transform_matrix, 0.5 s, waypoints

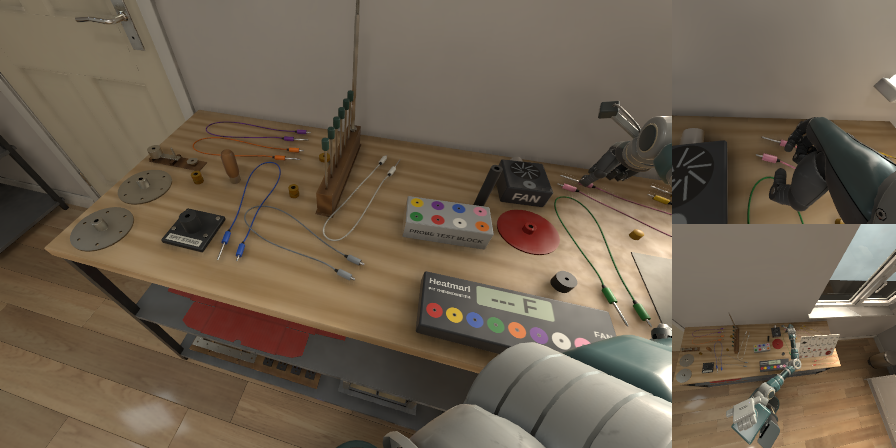R 296 -820 60, 25 6 -97, 21 -98 -1, 15, tips 17 26 107, 17 68 108, 6 44 74, -10 40 66, -21 39 60. Base. Camera 118 -46 529, 57 -33 -76, -51 -86 0
matrix: 0.944 0.211 0.255 0.296 0.202 -0.978 0.060 -0.820 0.262 -0.005 -0.965 0.060; gripper: 0.015; thumb: 0.017 0.026 0.107; index: 0.017 0.068 0.108; middle: 0.006 0.044 0.074; ring: -0.010 0.040 0.066; little: -0.021 0.039 0.060
base: 0.000 0.000 0.000

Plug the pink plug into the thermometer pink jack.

matrix: 0.950 0.155 0.270 0.296 0.149 -0.988 0.042 -0.833 0.273 0.000 -0.962 0.037; thumb: 0.018 0.026 0.107; ring: -0.010 0.041 0.066
